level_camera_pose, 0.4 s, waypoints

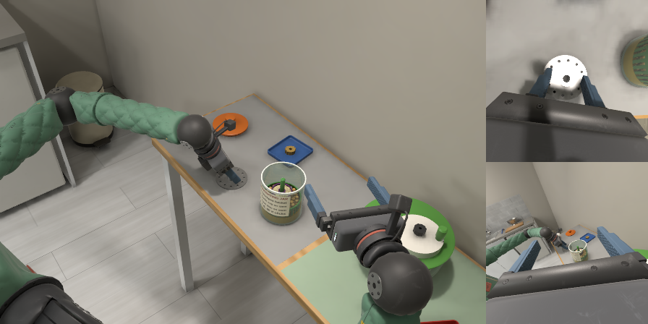R 175 604 577, -24 8 97, 97 7 23, 110. L -31 949 972, 43 88 20, 44 0 -90, 56. Base. Camera 1837, 0 68 73, 100 0 0
R544651394476508597597507523110 L492737493543588520544500410056 B500500500

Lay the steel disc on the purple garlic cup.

L492739493543588521544500410056
